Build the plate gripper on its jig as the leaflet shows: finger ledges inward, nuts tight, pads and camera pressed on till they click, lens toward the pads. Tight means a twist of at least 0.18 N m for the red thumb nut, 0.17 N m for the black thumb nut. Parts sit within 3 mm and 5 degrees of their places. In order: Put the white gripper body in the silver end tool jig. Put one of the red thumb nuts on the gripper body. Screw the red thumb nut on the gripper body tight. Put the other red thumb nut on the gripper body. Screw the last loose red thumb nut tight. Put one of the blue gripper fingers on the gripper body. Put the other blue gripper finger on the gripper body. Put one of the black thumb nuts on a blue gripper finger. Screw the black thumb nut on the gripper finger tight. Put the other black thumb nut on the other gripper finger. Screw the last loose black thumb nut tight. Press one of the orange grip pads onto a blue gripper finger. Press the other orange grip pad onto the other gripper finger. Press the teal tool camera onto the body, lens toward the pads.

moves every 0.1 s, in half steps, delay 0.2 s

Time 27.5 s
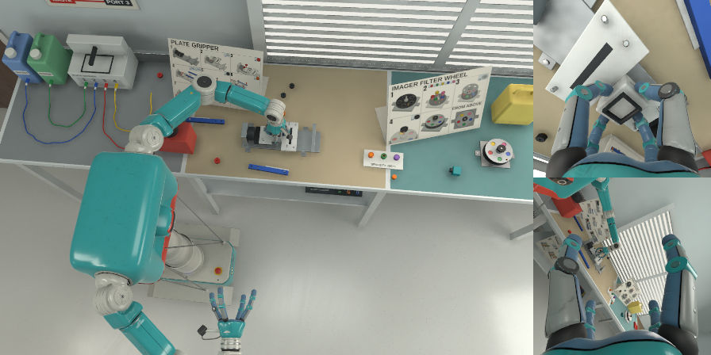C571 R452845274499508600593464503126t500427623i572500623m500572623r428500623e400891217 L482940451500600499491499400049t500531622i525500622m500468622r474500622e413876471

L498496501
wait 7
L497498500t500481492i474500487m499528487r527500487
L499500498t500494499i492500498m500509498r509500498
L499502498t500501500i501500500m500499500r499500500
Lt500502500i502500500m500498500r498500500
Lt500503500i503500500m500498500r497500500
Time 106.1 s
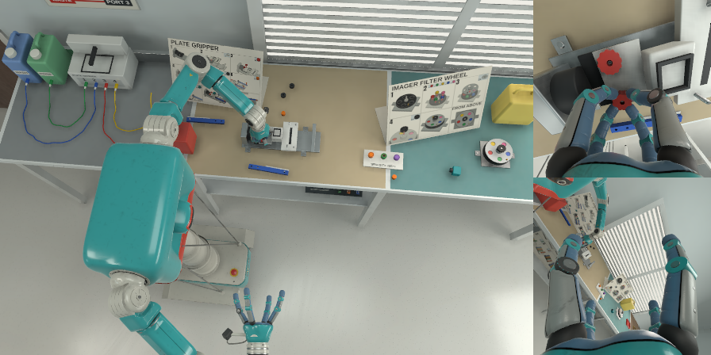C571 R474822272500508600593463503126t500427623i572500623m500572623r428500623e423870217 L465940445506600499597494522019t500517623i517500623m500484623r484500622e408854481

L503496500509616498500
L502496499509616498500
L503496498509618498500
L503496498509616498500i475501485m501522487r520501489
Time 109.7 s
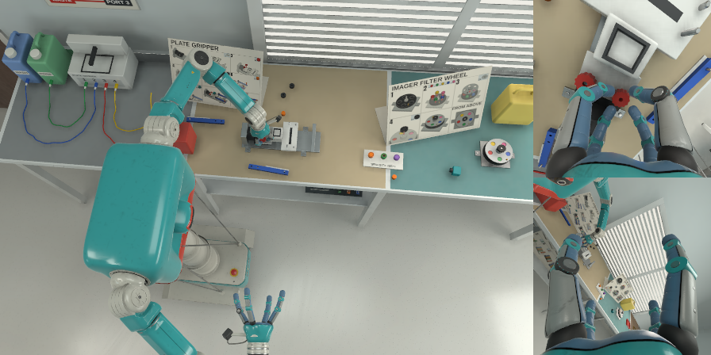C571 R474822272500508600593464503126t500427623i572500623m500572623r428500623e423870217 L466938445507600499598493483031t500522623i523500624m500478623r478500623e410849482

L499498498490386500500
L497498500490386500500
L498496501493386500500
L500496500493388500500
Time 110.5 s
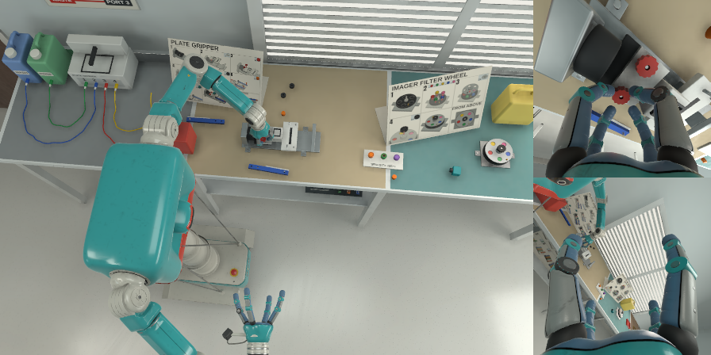C571 R474822272500508600593464503126t500427623i572500623m500572623r428500623e423870217 L466938445507600499504501600031t500522623i523500624m500478623r478500623e405858481

L497508500493410500500
L497510500494436499500
L500506500497466500500
hold
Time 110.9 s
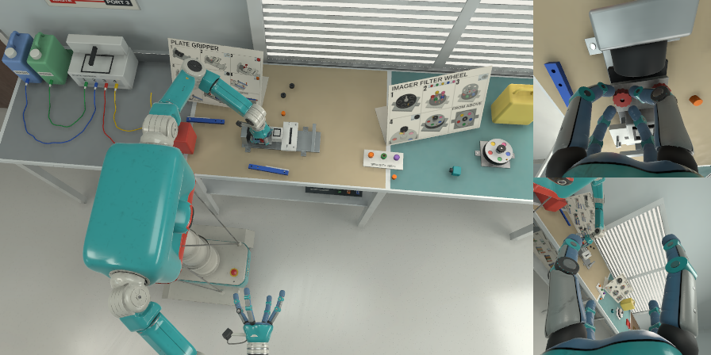C571 R474822272500508600593463503126t500427623i572500623m500572623r428500623e423870217 L466940445507600499441505581031t500522623i523500624m500478623r478500623e402863479

L500498500
hold
Lt500495500i495500500m500504500r504500500
L498498501502506499500i494500500m500505500r505500500
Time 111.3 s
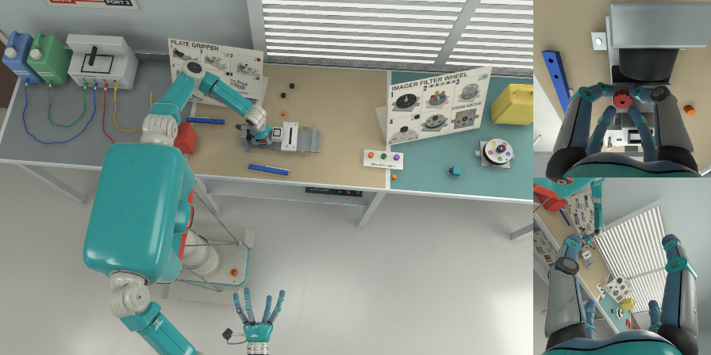C571 R474822272500508600593464503126t500427623i572500623m500572623r428500623e423870217 L466940445507600499437505577031t500522623i523500624m500478623r478500623e402864479

L498498501502514499500t500494500i494500500m500505500r505500500
L499498498503532500500t500500499i498500499m500506500r505500500
L500498500504552499500t500495497i492500496m500506497r506500497
L500498500504578499500t500488494i483500492m500515492r515500492
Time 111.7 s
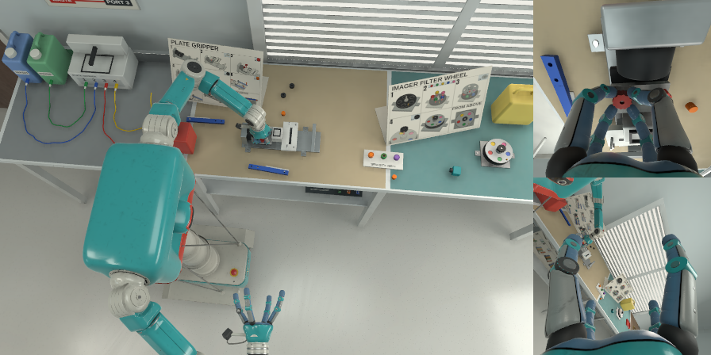C571 R474822272500508600593463503126t500427623i572500623m500572623r428500623e423870217 L466940445507600499447504585024t500519624i519500624m500482624r481500624e403863479

L500498500507602500500t500482491i475500486m500522487r522500487
L500496500510612500500t500482490i475500485m500523486r523500486
L500496500510614500500t500483491
L500496500509614498500i476500486m500522487
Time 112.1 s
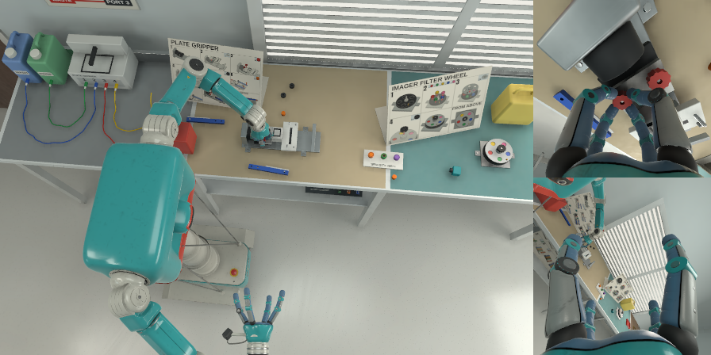C571 R474822272500508600593463503126t500427623i572500623m500572623r428500623e423870217 L466941445507600499514500599020t500517623i517500623m500484623r484500622e405859480

L500496500509614498500
L500496500509614498500
L503496500509614498500
L503494500510616500500
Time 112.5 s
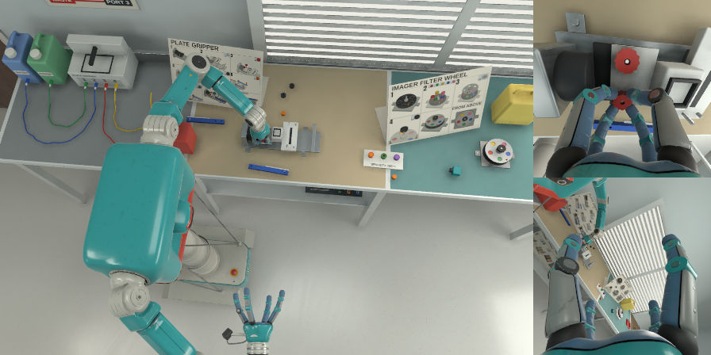C571 R474822272500508600593463503126t500427623i572500623m500572623r428500623e423870217 L465941445507600499583495555020t500517623i517500623m500484622r484500622e408854481

L503494500509616498500
L503496500509614498500
L502496499509612498500
L503494498509602498500e514482499
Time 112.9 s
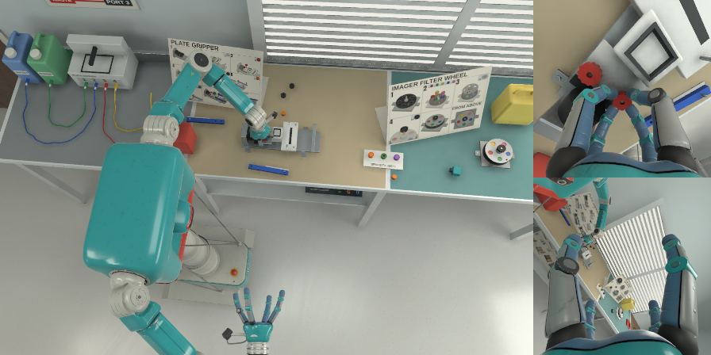C571 R474822272500508600593463503126t500427623i572500623m500572623r428500623e423870217 L465941445506600499596494472020t500517623i517500623m500484622r484500622e411851481

L503496498506590498500r521501488
L503494498504576499500
L503494498504566499500
L503496498503560498500
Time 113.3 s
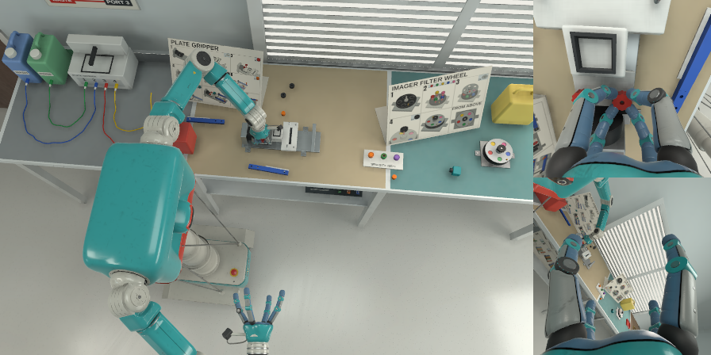C571 R474822272500508600593463503126t500427623i572500623m500572623r428500623e423870217 L465941445506600499557496418020t500517623i517500623m500484622r484500622e413848481

L503494498503560498500
L503494498505560496500
L503496498506560498500
L503494498504560499500
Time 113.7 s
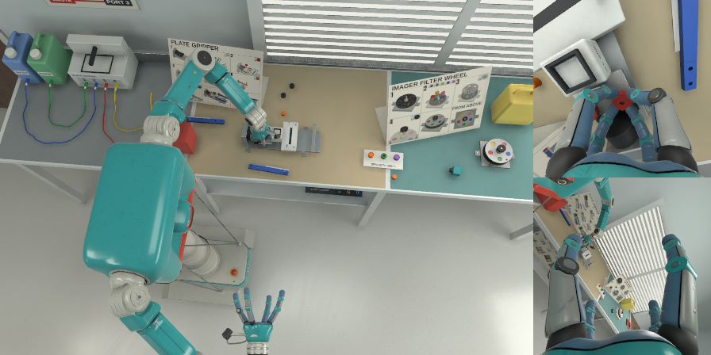C571 R474822272500508600593463503126t500427623i572500623m500572623r428500623e423870217 L465941446506600499515498401020t500517623i517500623m500484622r484500622e414846481

L502494496504558499500
L502496496503544498500
L500498500500490500500
Li476501485m501522487r521501488
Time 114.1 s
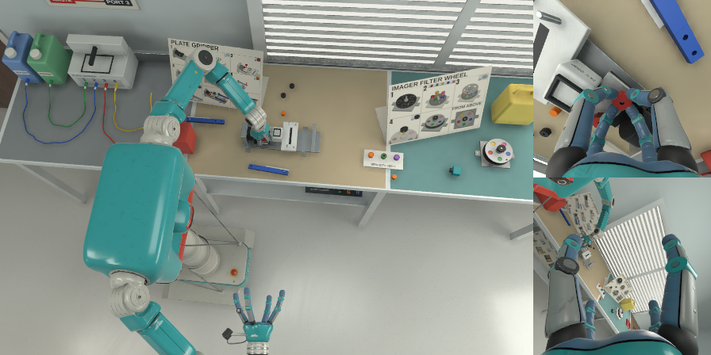C571 R474822272500508600593463503126t500427623i572500623m500572623r428500623e423870217 L465941445506600500477501403019t500517623i517500623m500484622r484500622e415845481

hold
hold
Li476501485m501522487r521501488
L500498500500504500500i476501485m501522487r521501488
L500498500502528499500i476501485m501522487r521501488
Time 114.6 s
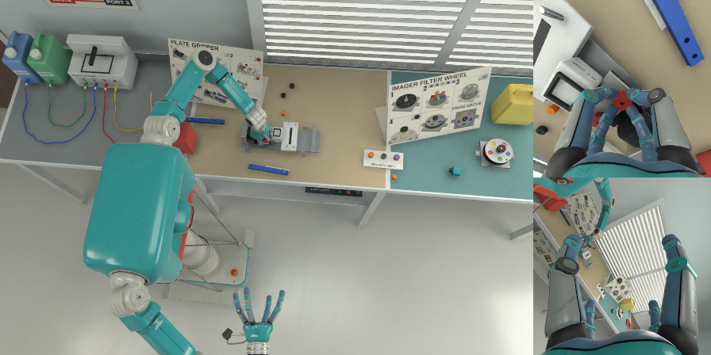C571 R474822272500508600593463503126t500427623i572500623m500572623r428500623e423870217 L465941445506600500487501401020t500517623i517500623m500484622r484500622e414846481

L500498500504550499500i476501485m501522487r521501488
L500496500503538500500i476501485m501522487r521501488
L500498500500516500500i476501485m501522487r520501489
Li476501485m501522487r520501489
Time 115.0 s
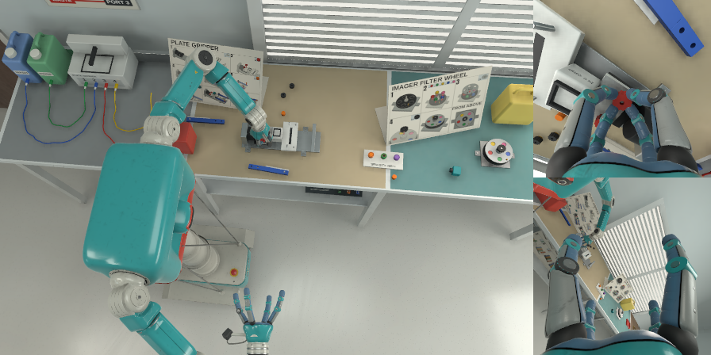C571 R474822272500508600593463503126t500427623i572500623m500572623r428500623e423870217 L465941446505600500465502406019t500517623i517500623m500484622r484500622e415845481

Li476501485m501522487r520501488
Li476501485m501522487r520501489
Li476501485m501522487r520501489
Lt500487494i481501490m501517491r516501492
Lt500496498i493500497m500506497r506500498
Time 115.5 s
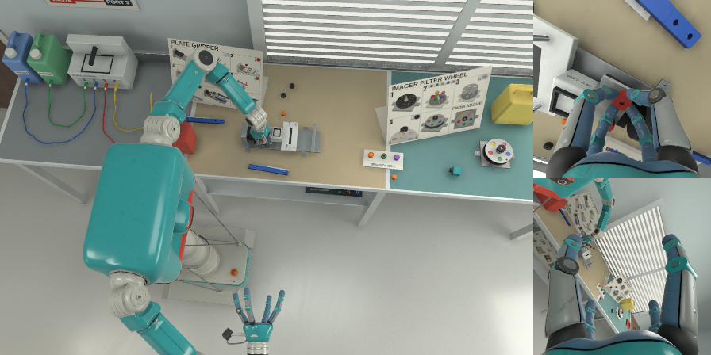C571 R474822272500508600593463503126t500427623i572500623m500572623r428500623e423870217 L465941446505600500463502407019t500517623i517500623m500484622r484500622e415845481

Lt500501500i501500500m500499500r499500500
Lt500502500i502500500m500498500r498500500
L498498501t500503500i503500500m500497500r497500500
hold
hold
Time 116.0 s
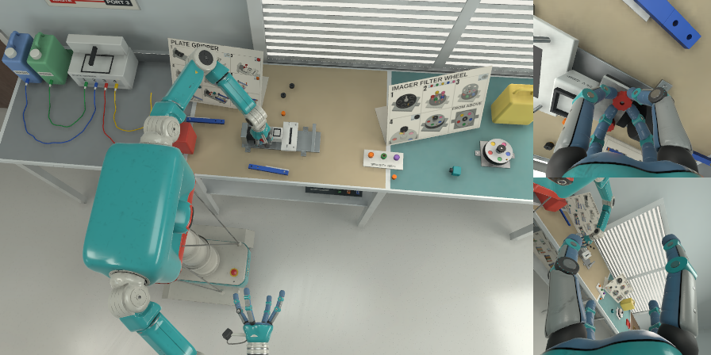C571 R474822272500508600593463503126t500427623i572500623m500572623r428500623e423870217 L465941445506600500462502407025t500519623i519500623m500481623r482500622e415845481

Lr498500500
Lr497500500
hold
Lr497500500
Lr497500500
Lr497500500
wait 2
L497478500500500497500t500508500i509500500m500492500r487500501
L500458497t500510500i510500500m500490500r483500501
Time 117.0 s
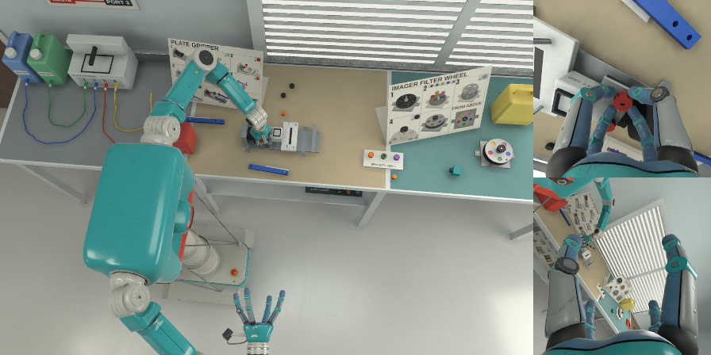C571 R474822272500508600593464503126t500427623i572500623m500572623r428500623e423870217 L466941445506600500462502408028t500521623i521500623m500480623r481500622e415845481

L510440487500498497500
L518430474499490498500r496500500
L515430451497472502500r502500500
L499444433495450504500
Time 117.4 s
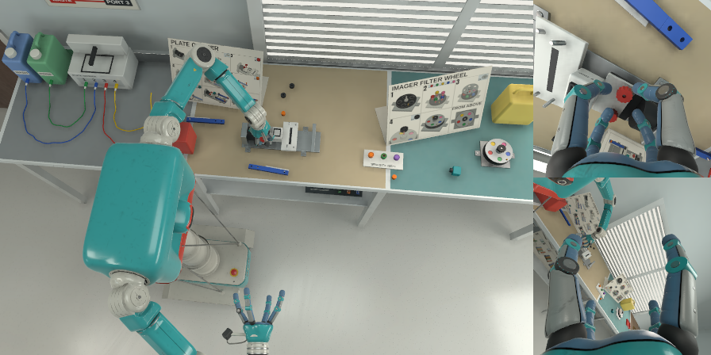C571 R474822272500508600593463503126t500427623i572500623m500572623r428500623e423870217 L467931443508600500463503407045t500530623i529500623m500471623r466500623e415839482

L470488427496428505500
L445528431496414505500
L435534441496412505500
L439524453498416504500
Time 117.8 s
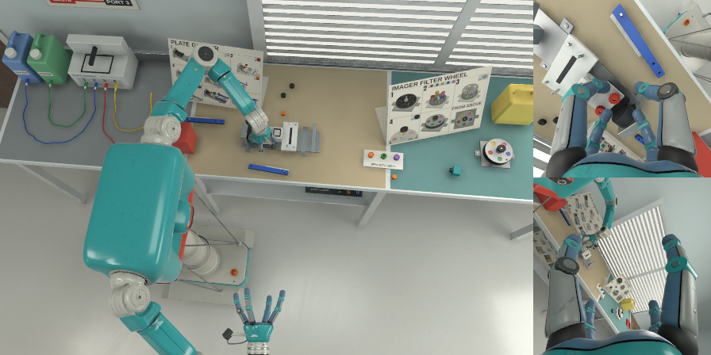C571 R474822272500508600593463503126t500427623i572500623m500572623r428500623e423870217 L465924429504600500505500400047t500531623i530500624m500470623r469500623e419845480

L463530465500442503500
L488544474500468503500
L498548484500486503500
L500538490
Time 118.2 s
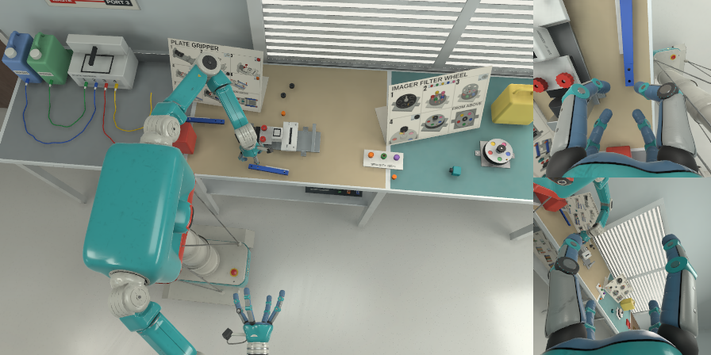C571 R474822272500508600593463503126t500427623i572500623m500572623r428500623e423870217 L455932420501600501553500415047t500531623i530500623m500470623r469500623e419856477

L499518496
L497504500
hold
hold
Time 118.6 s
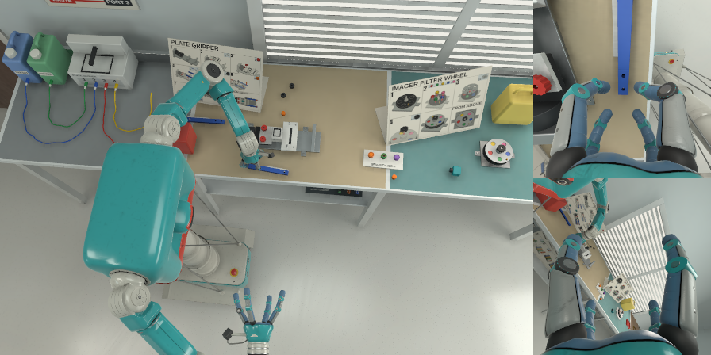C571 R474822272500508600593464503126t500427623i572500623m500572623r428500623e423870217 L455939418500600501556501417047t500531623i530500623m500470623r469500623e419860475

hold
L500510500
L500526497499502498500
L500538497e503518490
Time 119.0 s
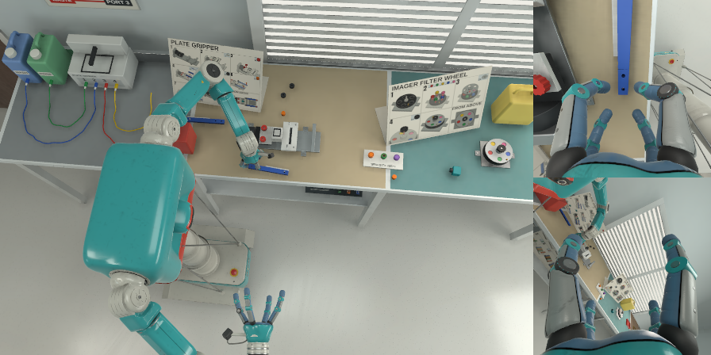C571 R474822272500508600593463503126t500427623i572500623m500572623r428500623e423870217 L455940418500600501556501417047t500531623i530500623m500470623r469500623e419860475

L499540498500502500500
L502536499
L498532501
L498524501
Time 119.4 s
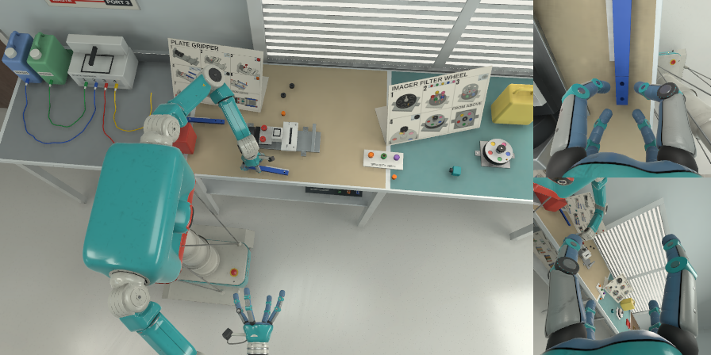C571 R474822272500508600593464503126t500427623i572500623m500572623r428500623e423870217 L455949417500600500555500416047t500531623i530500623m500470623r469500623e420865473

L498518501
hold
hold
L499498498
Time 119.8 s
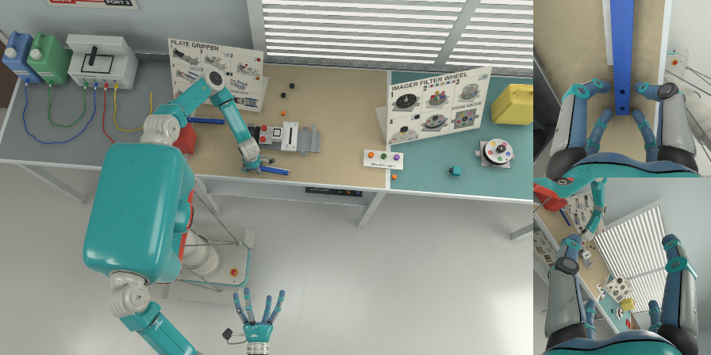C571 R474822272500508600593464503126t500427623i572500623m500572623r428500623e423870217 L455953418500600500555500416047t500531623i530500623m500470623r469500623e419867472

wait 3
Lt500495500i494500499m500504500r504500500
hold
Li495500500m500504500r504500500
Lt500495500i495500500m500504500r504500500
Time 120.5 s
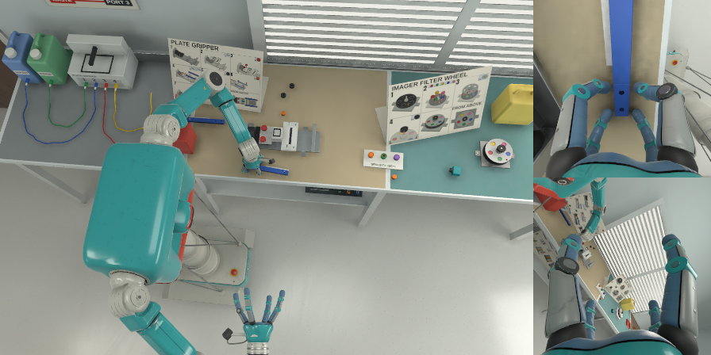C571 R474822272500508600593463503126t500427623i572500623m500572623r428500623e423870217 L455953417500600500555500416041t500527623i527500623m500472623r471500623e419867472

Li496500500m500504500r504500500
Lt500496500i495500500m500504500r504500500
Lt500495500i495500500m500504500r504500500
Lt500501500i501500500m500504500r504500500
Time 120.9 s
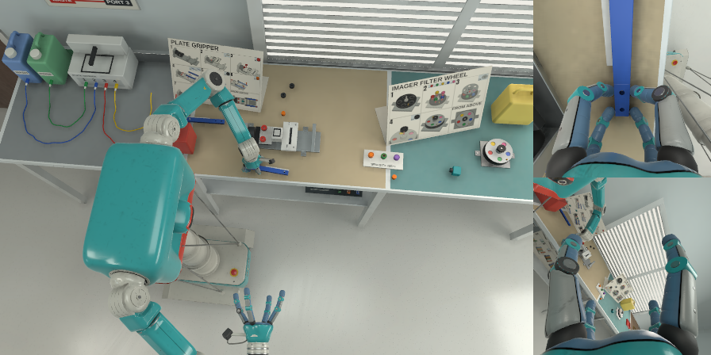C571 R474822272500508600593463503126t500427623i572500623m500572623r428500623e423870217 L455953417500600500555500416032t500522623i522500623m500477623r476500623e419867472

Lt500501500i501500500m500505500r504500500
Lt500495498i492500497m500506498r505500498
Lt500484493i478500490m500519490r519500491
Lt500476487i467500480m500530480r530500481
Lt500475485i466500477m500533477r533500478
hold
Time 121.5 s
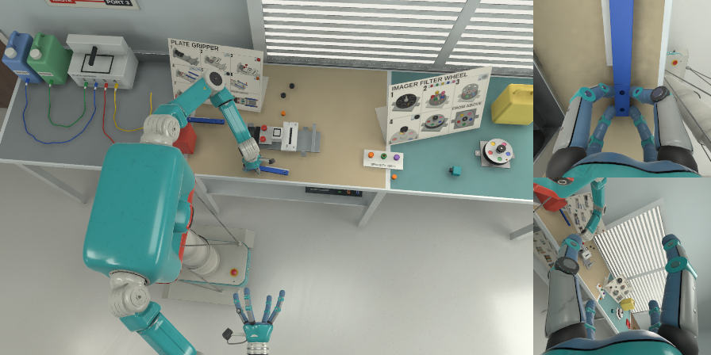C571 R474822272500508600593464503126t500427623i572500623m500572623r428500623e423870217 L455953417500600500555500416026t500520623i520500623m500480622r480500622e419867472

hold
Lt500477486
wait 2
L502478503
L510458507
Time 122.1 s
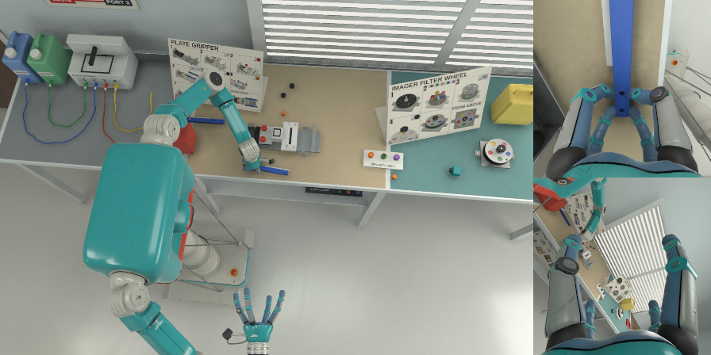C571 R474822272500508600593463503126t500427623i572500623m500572623r428500623e423870217 L455953417500600500555500416025t500519622i519500623m500481622r480500622e419867472

L528444517500500497500
L545438523504498492500
L568440531508498484500
L592446536510496477500
